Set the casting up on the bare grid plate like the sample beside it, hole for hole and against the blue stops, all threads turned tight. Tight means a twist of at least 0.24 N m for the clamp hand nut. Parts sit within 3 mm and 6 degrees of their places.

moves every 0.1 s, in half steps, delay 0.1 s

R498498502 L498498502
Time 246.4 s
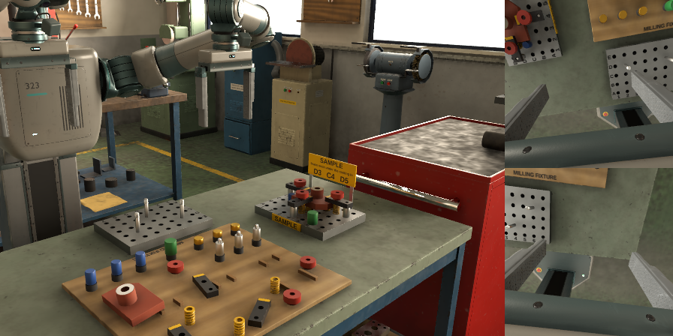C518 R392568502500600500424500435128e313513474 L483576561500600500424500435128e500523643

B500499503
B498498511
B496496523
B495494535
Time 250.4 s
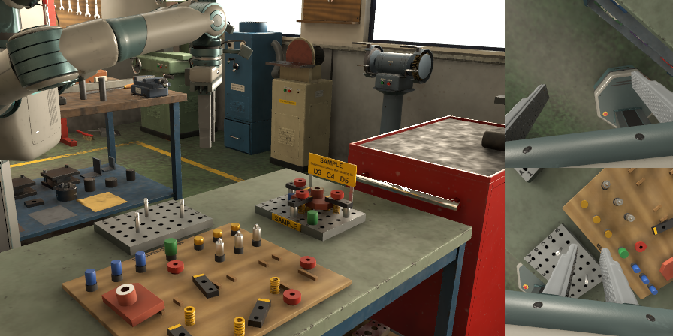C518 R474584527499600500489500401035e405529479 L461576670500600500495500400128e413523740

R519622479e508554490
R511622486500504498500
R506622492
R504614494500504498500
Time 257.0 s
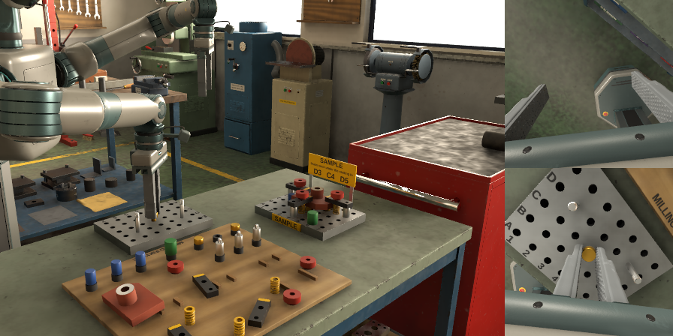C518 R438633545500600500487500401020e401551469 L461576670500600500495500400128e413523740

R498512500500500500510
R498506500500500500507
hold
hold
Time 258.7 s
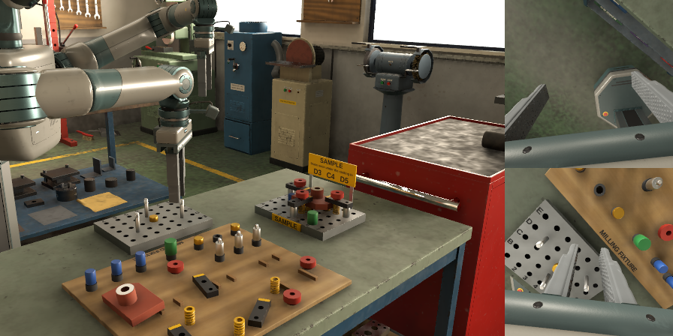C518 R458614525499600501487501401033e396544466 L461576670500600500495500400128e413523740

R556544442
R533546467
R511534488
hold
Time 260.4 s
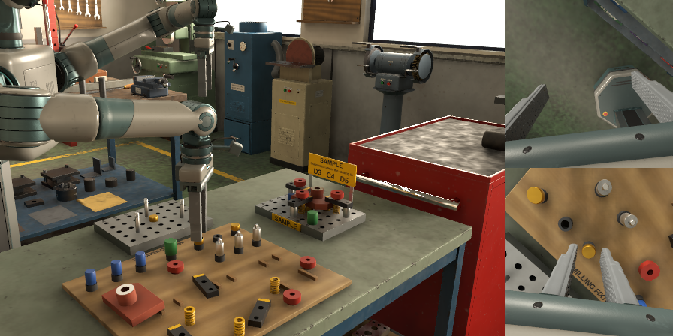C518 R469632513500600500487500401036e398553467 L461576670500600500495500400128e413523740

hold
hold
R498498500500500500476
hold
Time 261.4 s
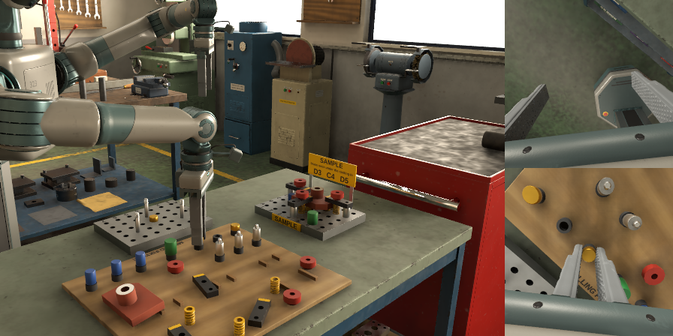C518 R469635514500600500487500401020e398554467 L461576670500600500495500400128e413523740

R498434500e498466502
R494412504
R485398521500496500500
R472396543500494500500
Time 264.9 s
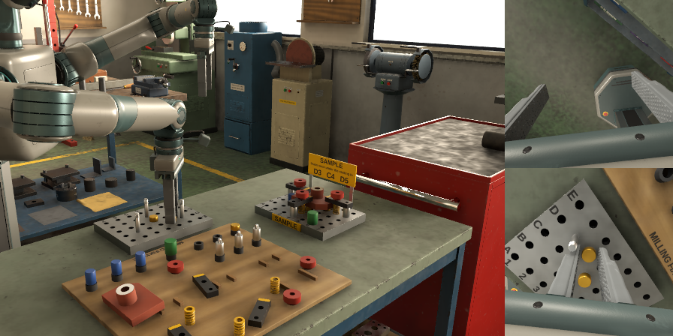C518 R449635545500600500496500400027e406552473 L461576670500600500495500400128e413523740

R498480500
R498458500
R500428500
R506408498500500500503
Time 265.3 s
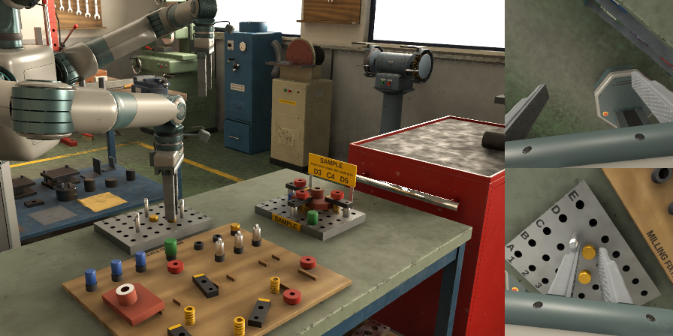C518 R449631545500600500496500400027e405551473 L461576670500600500495500400128e413523740

R534406491500502500500
R565422479500506500503e511466516
R595448470e523476527
R611472465500506500500e533488535
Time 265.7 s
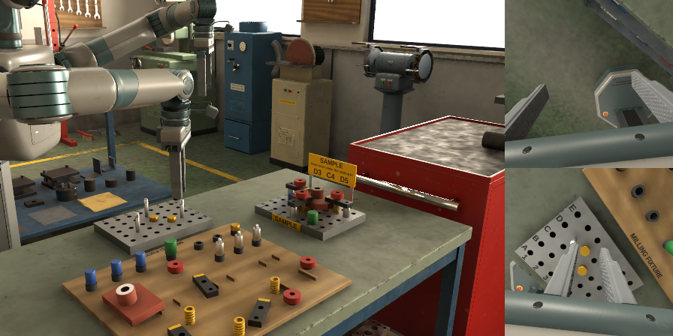C518 R456616543500600500494500400033e405544474 L461576670500600500495500400128e413523740

R617490463500506500500e540500540
R617502463500508498500
R613518463498508498500
R601532466498506498503
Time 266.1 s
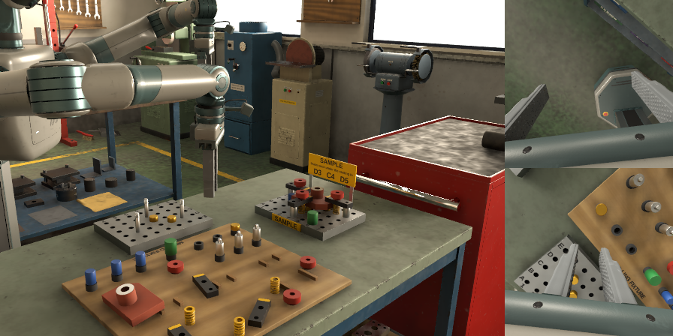C518 R477615536499600501490501401033e411543480 L461576670500600500495500400128e413523740

R571544477498504498500
R539546486
R514532495
R502514498
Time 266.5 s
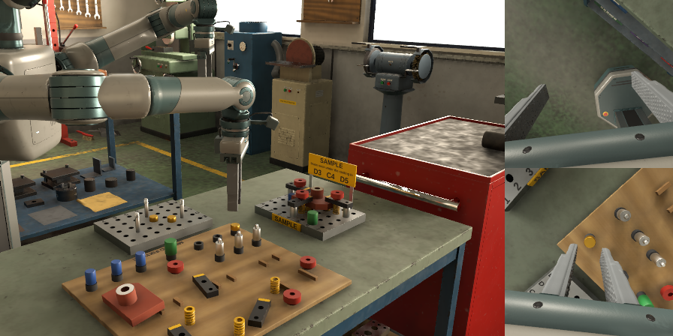C518 R489622532499600500488500401036e417547486 L461576670500600500495500400128e413523740

hold
hold
R498500500
hold
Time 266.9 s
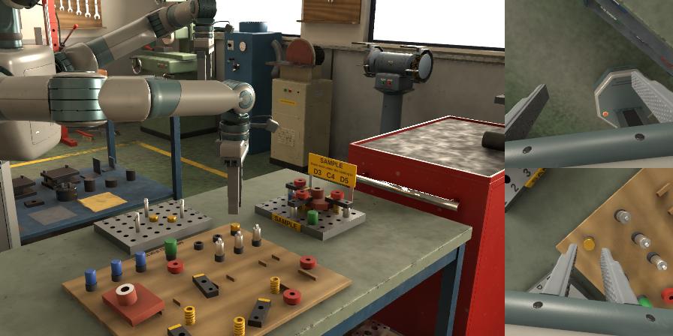C518 R489623532500600500488500401036e417548486 L461576670500600500495500400128e413523740

hold
hold
R496498500
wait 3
R498514498
R500530498
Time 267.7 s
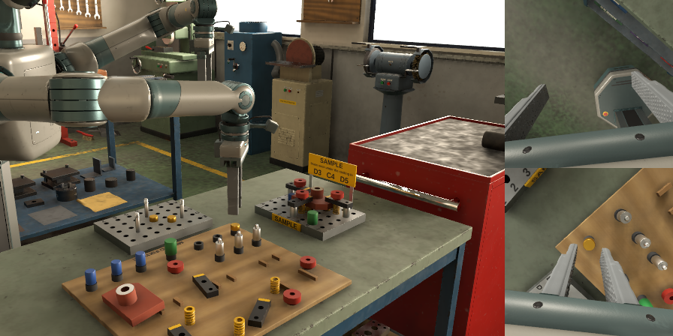C518 R489623532500600500488500401036e417548486 L461576670500600500495500400128e413523740

R500546498500502500500
R500550500
R498546500
R498534500
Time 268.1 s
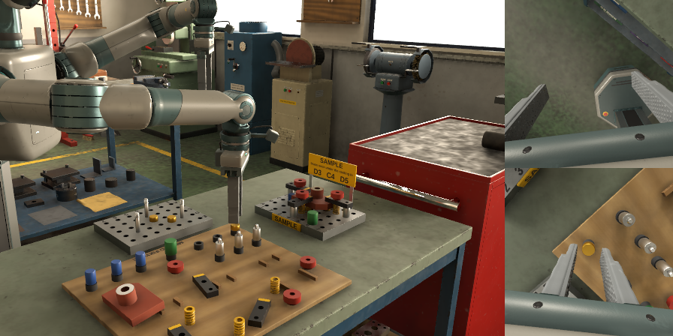C518 R489630532500600500487500401036e418552486 L461576670500600500495500400128e413523740

R496518500
hold
hold
R498498500500500500476
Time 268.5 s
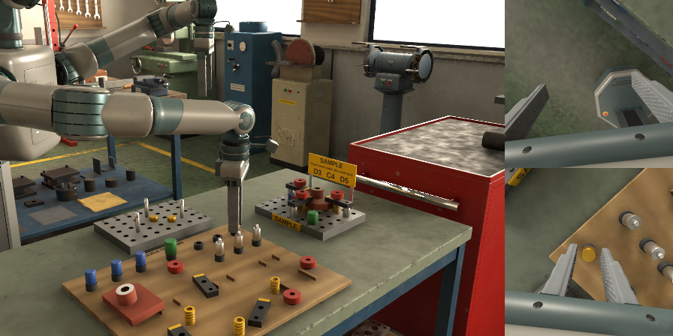C518 R489635532500600500487500401036e418554486 L461576670500600500495500400128e413523740

hold
hold
hold
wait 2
R498484500
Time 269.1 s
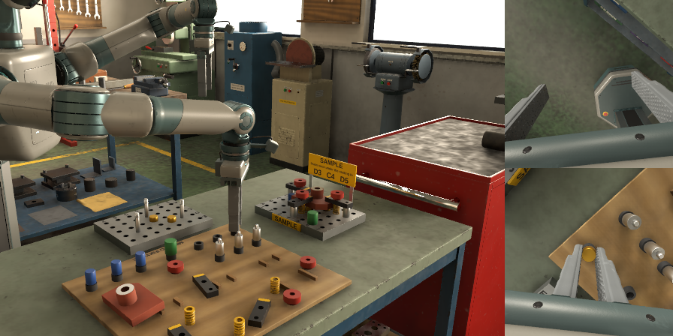C518 R489635532500600500487500401020e418554486 L461576670500600500495500400128e413523740

R498464500
R498432500e498466502
R492408500500498500500e494452500
R468396501e481446487
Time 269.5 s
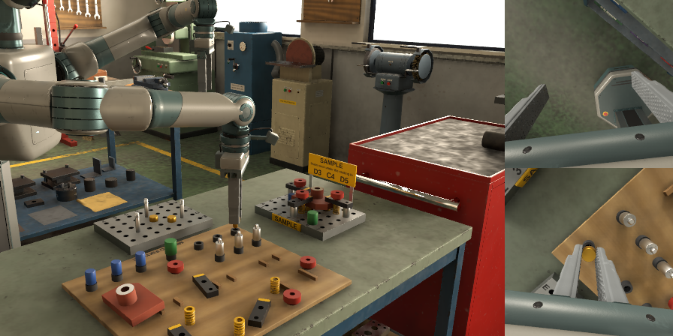C518 R489628532500600500487500401020e417552486 L461576670500600500495500400128e413523740

R438402503500496500500e465450469
R404424504500494500500
R382448503
R368472504500494502500
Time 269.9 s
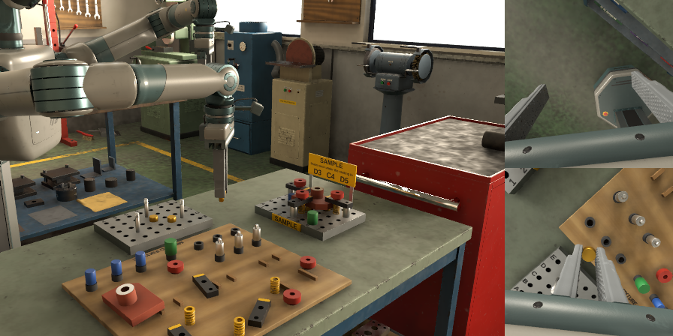C518 R478612533501600499489500401020e412543481 L461576671500600500495500400128e413523740

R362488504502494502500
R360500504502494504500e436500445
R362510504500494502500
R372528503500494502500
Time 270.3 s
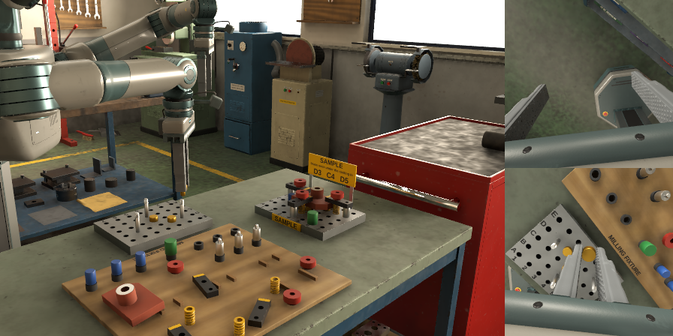C518 R455610533501600500493500400020e400541470 L461576670500600500495500400128e413523740

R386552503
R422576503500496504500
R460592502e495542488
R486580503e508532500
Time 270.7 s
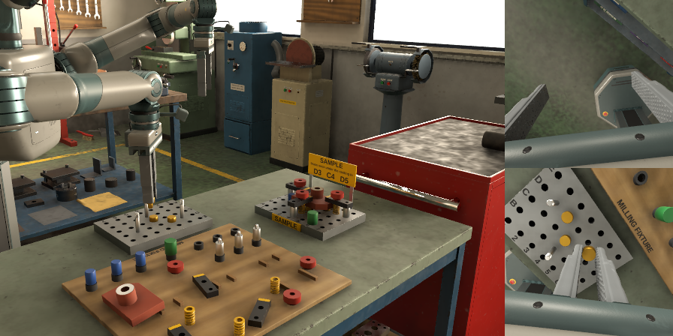C518 R438620534501600500496500400013e391545463 L460576670500600500495500400128e413523740

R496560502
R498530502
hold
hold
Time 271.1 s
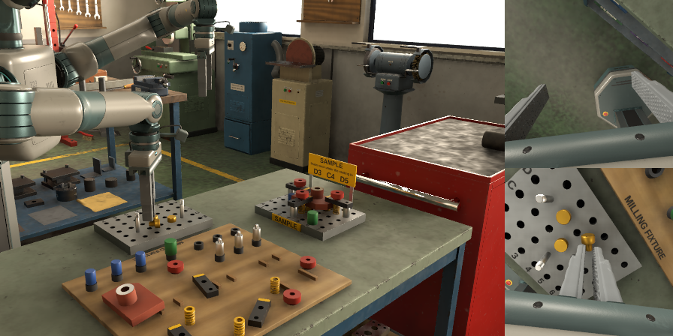C518 R437630534500600500496500400012e392550463 L461576670500600500495500400128e413523740

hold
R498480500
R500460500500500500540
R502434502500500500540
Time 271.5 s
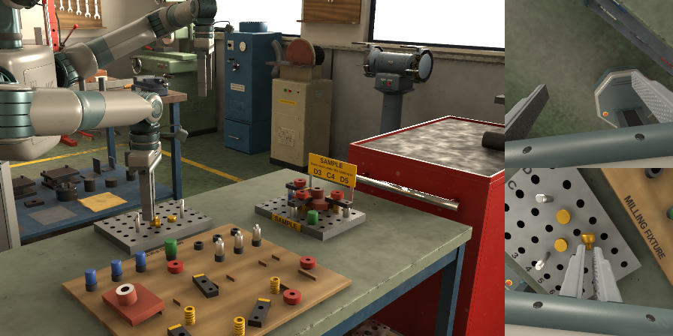C518 R437628534500600500496500400012e392550463 L461576670500600500495500400128e413523740

R508424502500500500540
R520440503500500500540
R530466505500500500537
R526490503
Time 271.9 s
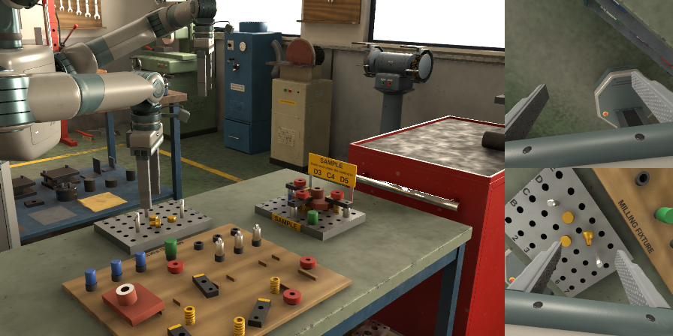C518 R440617534500600500496500400090e392545463 L460576670500600500495500400128e413523740

hold
hold
hold
hold
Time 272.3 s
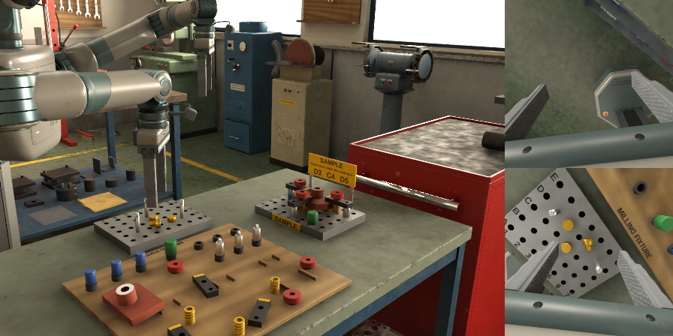C518 R442617534500600500496500400090e394545465 L461576670500600500495500400128e413523740

R498498502500546498500e502490504
R498498502500592500500
R498498500500628500500
R498496500500636500500e502494502
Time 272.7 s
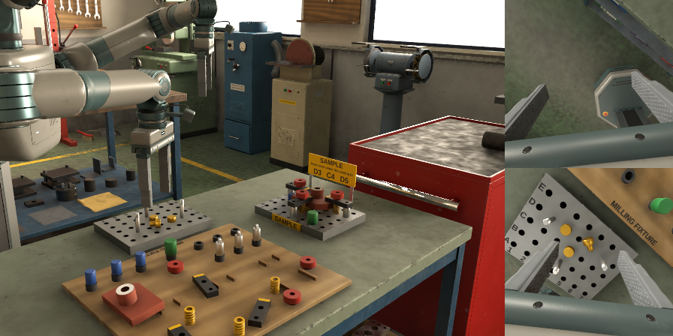C518 R442617534500600500464500407090e393544465 L461576670500600500495500400128e413523740

R498498500500638500500
R498498500500638500500e502488504
R498498500500638500500
R498498500500638500500
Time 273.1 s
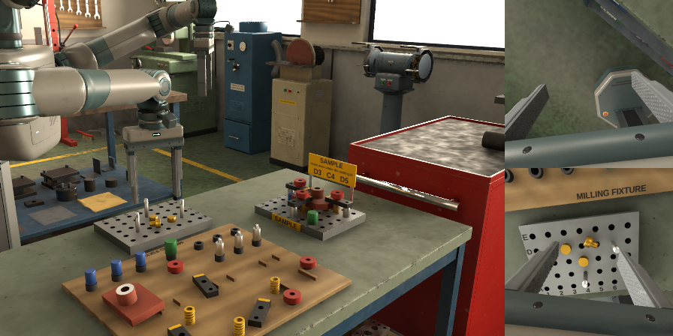C518 R442617534500600500407500463090e393543465 L461576670500600500495500400128e413523740

R498498502500638500500e502494502
R498498500500638500500
R498498500500638500500e502490504
R498498500500638500500
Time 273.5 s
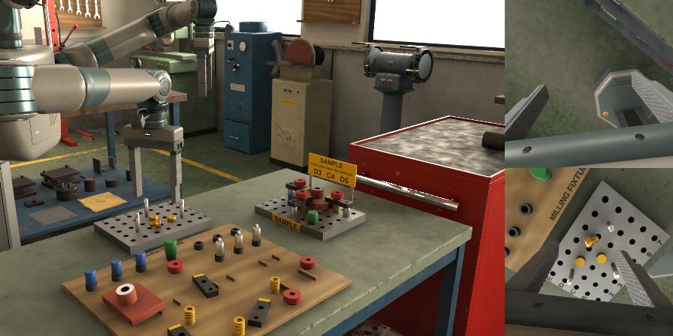C518 R442617534499600500410499544090e393541465 L461576670500600500495500400128e413523740

R498498502500638500500
R498498502498630502487e506488508
R506500502495590512500
R514502503491546524478
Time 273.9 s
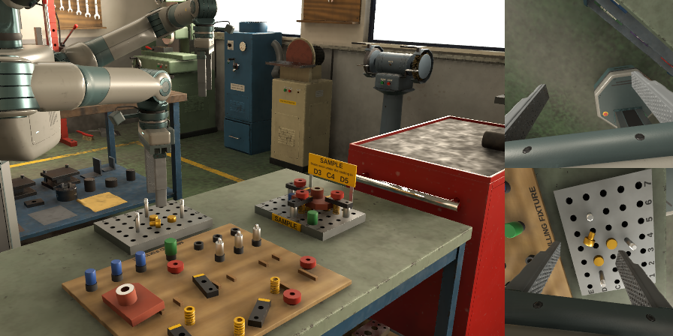C518 R442617534499600500470499595077e393540465 L461576670500600500495500400128e413523740

R522504505492514536500
R526504507492502540486
R526502507492500542500
R524500505492500540486
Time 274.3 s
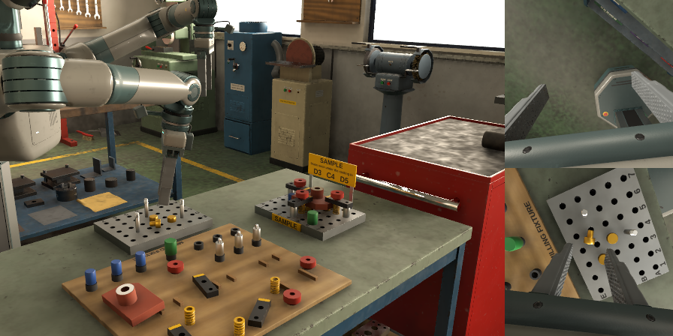C518 R447618535478597496482499598050e403538473 L461576670500600500495500400128e413523740

R522500507492500540500
R524500505492498540500
R524500507492498542500
R524502507492498542500e574522601
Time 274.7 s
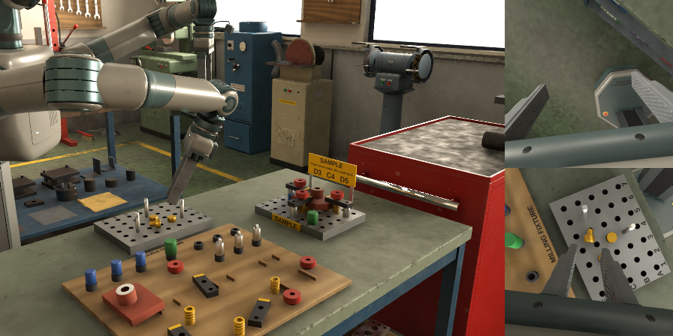C518 R451618536454588492482499598036e416541486 L461576670500600500495500400128e413523740

R522506505490500540500e568518605
R514512503492500538500e560530598
R494522500493500526500e536534559
R472534495497500516500e513532517
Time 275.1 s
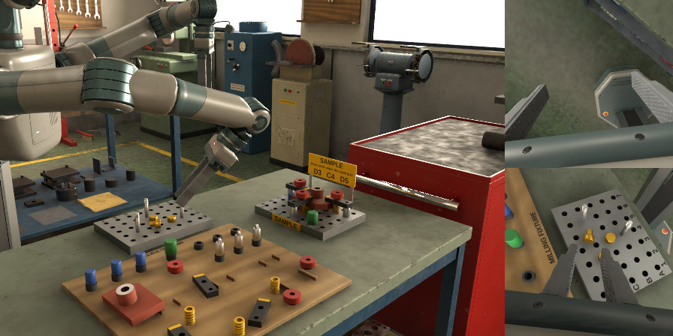C518 R455619537433574488482499598036e427545503 L461576671500600500495500400128e413523740

R460538492
R460536490
R472524493
hold
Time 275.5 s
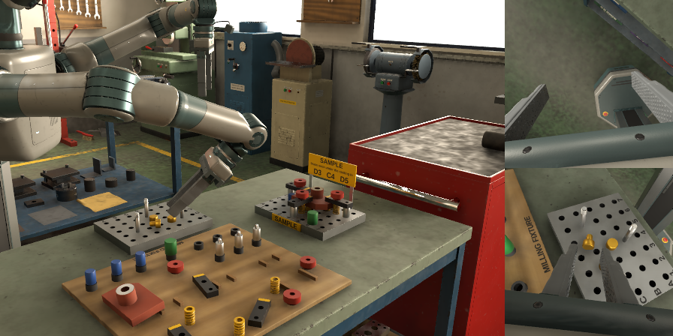C518 R449626536430570487482500598036e428549503 L461576670500600500495500400128e413523740

hold
hold
hold
R488508499
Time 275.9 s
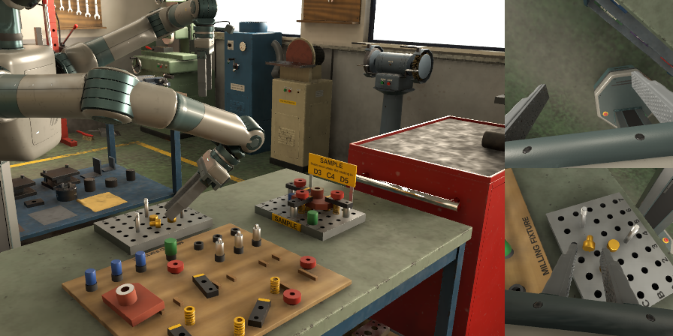C518 R448627536430570487482500598036e427549502 L461576671500600500495500400128e413523740

R476520497
R470526495
R470526495
R476520495
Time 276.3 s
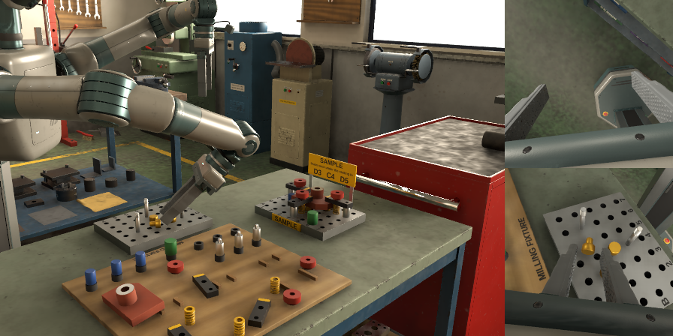C518 R445630535430570487482500598036e426550500 L461576670500600500495500400128e413523740

R480516497
hold
hold
R496500500
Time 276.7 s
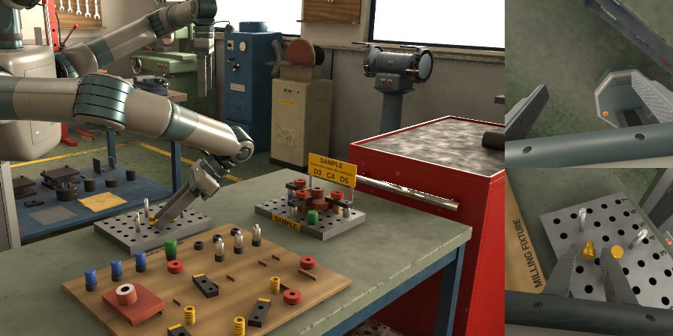C518 R442633535430570487482500598036e425552497 L461576670500600500495500400128e413523740

R496500500500500500476
hold
R498498500
hold
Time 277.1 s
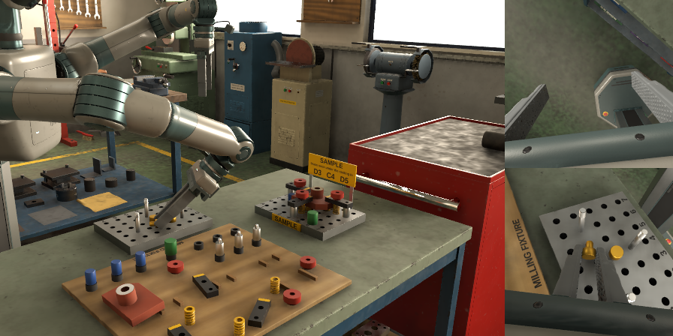C518 R442633535430570487482500598021e425552497 L461576670500600500495500400128e413523740

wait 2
R498482500
R498464500
R498434498
R498416498
